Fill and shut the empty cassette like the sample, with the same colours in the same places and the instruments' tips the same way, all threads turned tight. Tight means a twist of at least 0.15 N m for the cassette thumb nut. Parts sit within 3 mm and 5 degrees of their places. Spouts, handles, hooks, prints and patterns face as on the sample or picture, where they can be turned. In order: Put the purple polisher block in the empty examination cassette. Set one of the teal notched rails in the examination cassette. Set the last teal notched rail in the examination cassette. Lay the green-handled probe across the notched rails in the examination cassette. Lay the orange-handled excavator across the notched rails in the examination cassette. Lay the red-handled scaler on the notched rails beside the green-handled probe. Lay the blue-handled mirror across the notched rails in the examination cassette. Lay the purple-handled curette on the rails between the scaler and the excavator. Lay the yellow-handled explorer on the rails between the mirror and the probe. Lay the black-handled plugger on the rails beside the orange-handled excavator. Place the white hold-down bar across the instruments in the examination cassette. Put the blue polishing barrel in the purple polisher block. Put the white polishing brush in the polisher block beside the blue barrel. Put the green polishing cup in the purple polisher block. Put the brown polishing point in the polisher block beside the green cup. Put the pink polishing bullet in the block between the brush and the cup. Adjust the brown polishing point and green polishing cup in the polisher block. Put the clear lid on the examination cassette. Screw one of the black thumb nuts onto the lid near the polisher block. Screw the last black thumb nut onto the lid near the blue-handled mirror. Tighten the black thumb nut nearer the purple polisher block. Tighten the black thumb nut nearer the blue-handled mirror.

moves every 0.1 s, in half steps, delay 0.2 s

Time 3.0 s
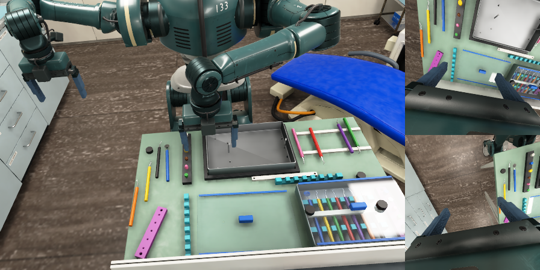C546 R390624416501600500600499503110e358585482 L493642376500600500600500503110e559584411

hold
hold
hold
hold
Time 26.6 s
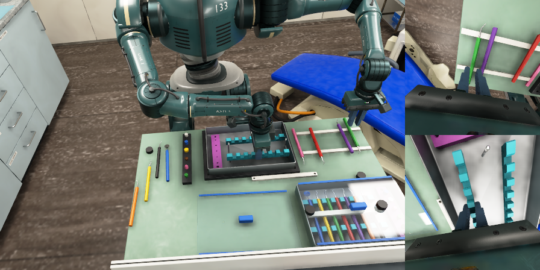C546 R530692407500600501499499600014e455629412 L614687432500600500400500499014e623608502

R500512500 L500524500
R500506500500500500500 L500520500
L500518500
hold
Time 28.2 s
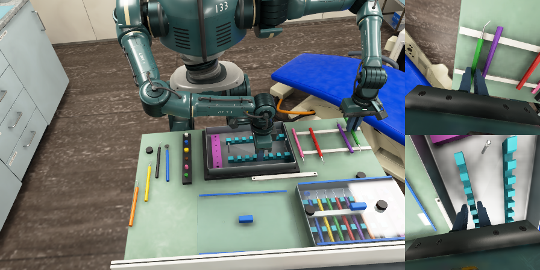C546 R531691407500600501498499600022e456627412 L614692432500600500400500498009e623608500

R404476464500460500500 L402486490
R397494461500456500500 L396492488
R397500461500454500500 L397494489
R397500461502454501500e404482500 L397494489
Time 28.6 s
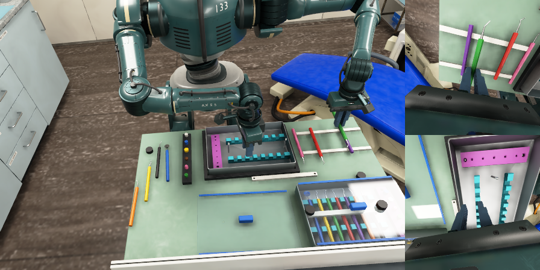C546 R517679402500600501479499598025e442621407 L598684430500600500400500498009e624607496

R395500459502454501500 L397494489
R394500461500454500500 L397494489502498501500
R394500461500454500500 L397492489e481486387
R395502459500454500500 L396492491e466486383
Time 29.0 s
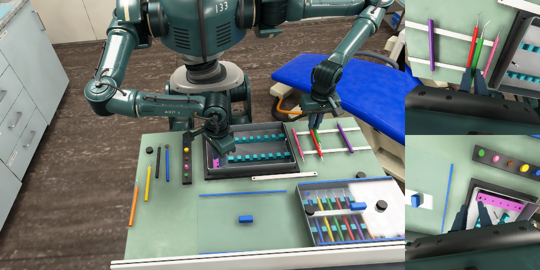C546 R495679393500600501447500585025e421618407 L576683427500600500400500498009e625605479

R397502461500452500500 L397494489e458490381
R395500462502454501500 L397494489e445490384
R395498459500454500500 L409506490
R395500459500454500500 L431532492
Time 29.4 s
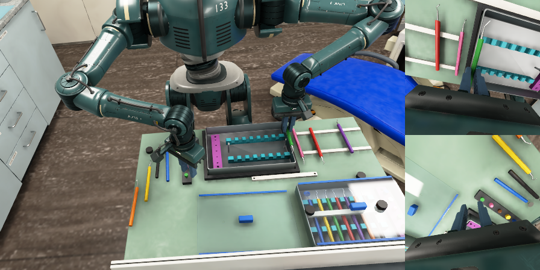C546 R472679384501600501421501561025e402616412 L553681425500600501400500497009e618603453

R397500461499454502500 L457542497
R397500461499452502500 L483536499
R404508464500456500500 L497524500
R415522470500462500500
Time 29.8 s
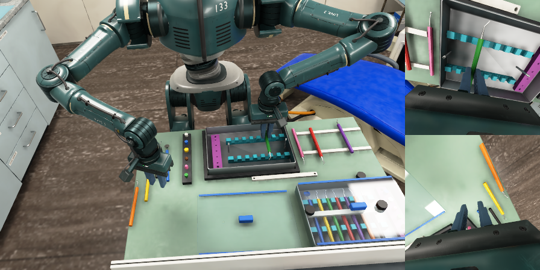C546 R449679375501600501405501531025e388613419 L538686423500600501400500497009e607605435

R440532479500474500500 L500502500498500499500
R473534489500488500500
R494526498
hold
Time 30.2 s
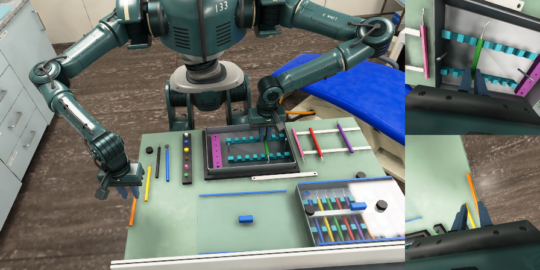C546 R431683368502600501400501504025e382614424 L537689423500600500400500497009e606607434

hold
hold
hold
hold
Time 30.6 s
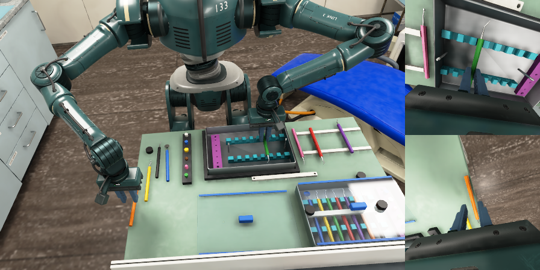C546 R430686368501600500400501503025e382616424 L537689423500600500400500497009e606607434

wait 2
R501508498 L501504498
R501516498500498500500 L500510497497502500500
R501526498e506504495 L498518499
R500532497 L500522500
R500532497 L500518500
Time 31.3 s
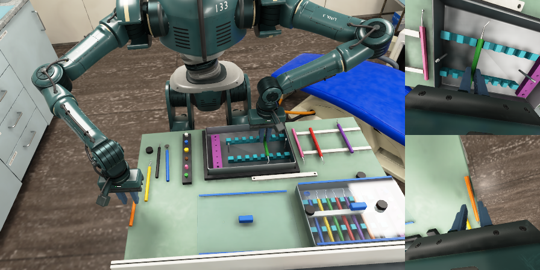C546 R430689368501600500400501502025e383616424 L537691423500600499400500498009e606607434

R500530500 L500512500
R500524500 L500508500
R500516500
R500508500
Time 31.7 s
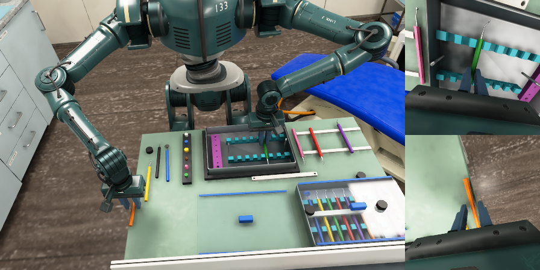C546 R430696367501600500400501502025e384619423 L537694422500600498400500498009e605610434

hold
hold
hold
L500500500500500500500
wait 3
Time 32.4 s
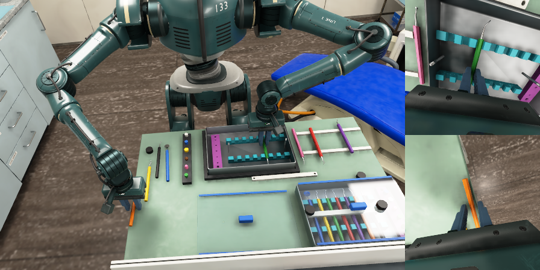C546 R430697367501600500400501502025e385620423 L537694422500600498400500498009e605610434

R500500500500500500475 L500500500500500500510
L500500500500500500507
hold
hold
hold
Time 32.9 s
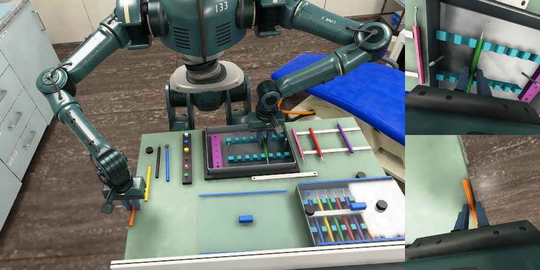C546 R430697367501600500400501502012e385620423 L537694422500600498400500498016e605610434

hold
R500496500 L500496500
R500484500 L500486500503500500500
R503464502500504500500 L504468501
R512440507500512500500 L510442500
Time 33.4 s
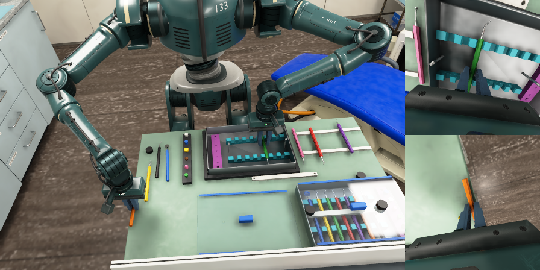C546 R430697367501600500400501502009e385619423 L537694422500600498400500498016e605610434

R529430518500528500500 L530432500500500500508
R557448534502558501500 L564450499
R582472548502582501500e518494483 L591472500
R594486555502592501500e527500478 L604488499502500501500
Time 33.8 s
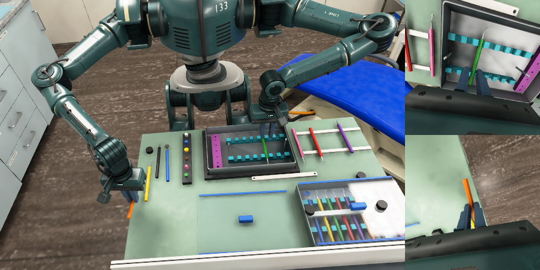C546 R433686369502600500401502512009e383615424 L540683422500600499400500498022e609604438

R592492558502596501500e534508476 L607494499
R592496558500596500500e540514475 L606496496
R593496556500596500500e546516473 L600502499501500498500
R596494556500598500500e556518470 L588516500
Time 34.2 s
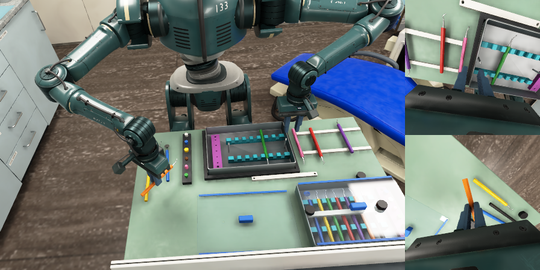C546 R452681381500600501429500570009e388615419 L562679423499600499400499497024e622603463

R594496558502598501500e560520471 L568526500
R593496556501598498500 L534528498
R593494556500596500500 L510524497
R593494556500596500500
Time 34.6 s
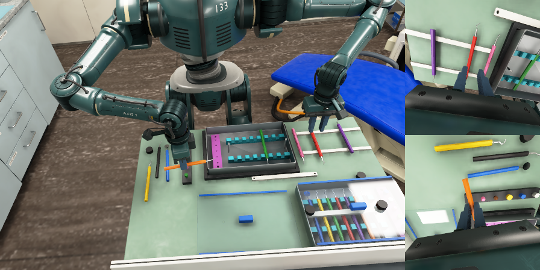C546 R472680394500600501493499600009e400619413 L581682423499600500400499497024e625604479

R593494556500598500500 L500504500
R593496556500598500500e587524489
R593496556500596500500e590522494
R593498556500596500500e594526502
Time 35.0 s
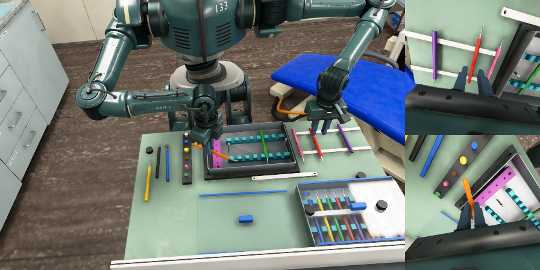C546 R493679407500600501561499579009e418625409 L582685423500600500400500497024e625605478

R584508552500588500500e585530510
R563534539498568499500
R540552523500544497500
R517548511501520498500
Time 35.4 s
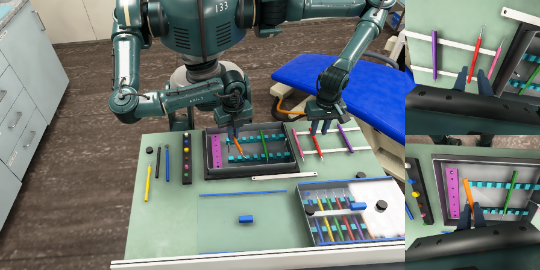C546 R512679419500600501598500522009e438631409 L582685423500600500400500497024e625605478

R505530504
R500514500
hold
hold
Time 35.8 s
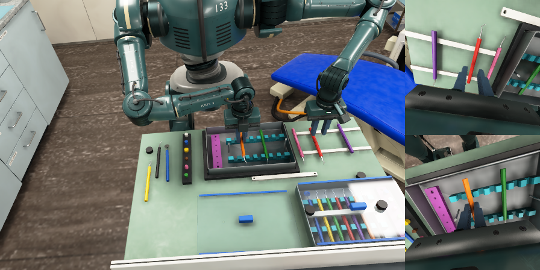C546 R517689422500600502600500501009e443637413 L582685422500600500400500497024e625605478

hold
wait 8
R500504500 L500506500
R500510500 L499516502
R500518500 L499526502
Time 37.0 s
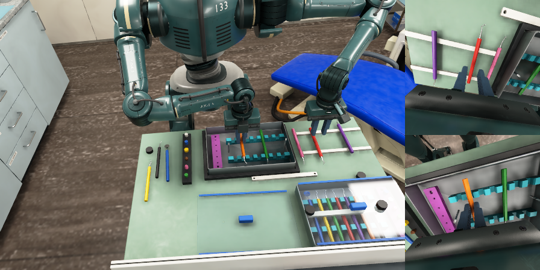C546 R517689422500600502600500502009e443637413 L582685423500600500400500497024e625605478

R500522500 L500532500
R500520500 L500532500
R500514500 L500528500
L500522500
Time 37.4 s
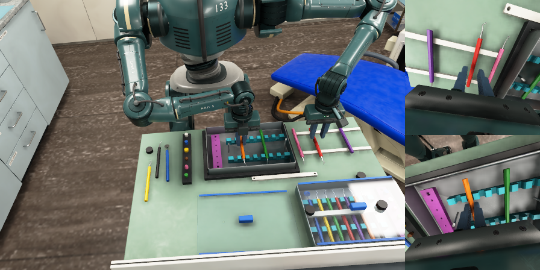C546 R517692422500600502600500502009e443639413 L582690423500600500400500497024e624605476

R500504500500500500500 L500516500
L500510500
hold
hold
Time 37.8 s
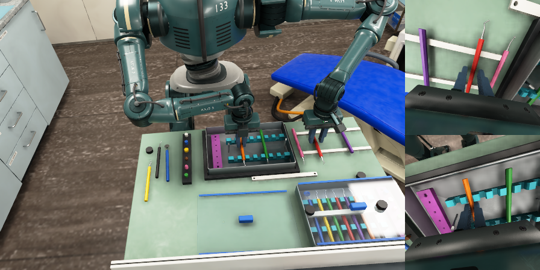C546 R517694422500600501600499502009e443639414 L582695423500600500400500497024e624606473

hold
R500500500500500500500
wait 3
R500500500500500500510 L500500500500500500476
R500500500500500500507
hold
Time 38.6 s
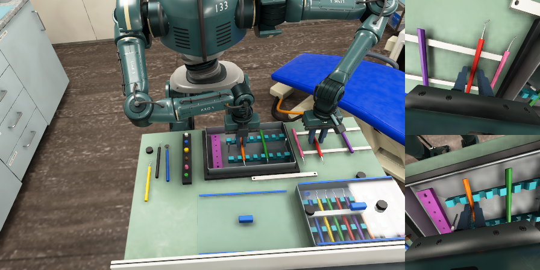C546 R517694422501600501600499502009e443639414 L582696423500600500400500497024e624606473

hold
hold
hold
R500496500 L500496500
